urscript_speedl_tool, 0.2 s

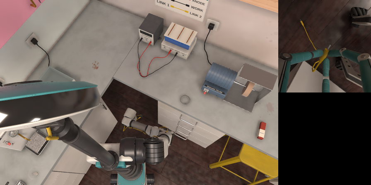R -201 1861 476, -1 100 0, -30 0 -95, 11, tips 0 -10 200, 10 9 200, -10 9 200. Base. Camera 2282, -8 92 38, 100 8 0

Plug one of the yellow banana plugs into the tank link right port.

speedl(in_tool([0.000, 0.004, -0.081, 0.00, 0.00, 0.00]), a=5)
rq_move(255)
set_thumb([0.000, 0.000, 0.000])
set_index([0.000, 0.000, 0.000])
set_middle([0.000, 0.000, 0.000])
set_base([0.000, 0.000, 0.00])
